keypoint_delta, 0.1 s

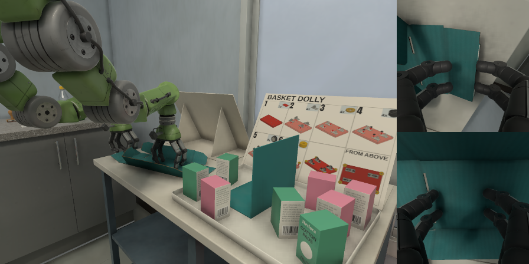R -114 303 808, 0 100 1, -87 0 49, 67, tips 18 -44 146, 18 39 146, -18 43 146, -18 -44 146. L -317 300 927, 11 99 -6, -86 12 50, 32, tips 19 25 131, 18 -23 130, -18 -23 130, -18 26 131. Base. Camera 320, 0 23 97, 100 1 0

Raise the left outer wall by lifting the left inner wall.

R499507498504499497495500501t500500500i500504501m500501500r500505500 L512488493496499502488504507t500495498i500500500m500500500r500493498 B500500500
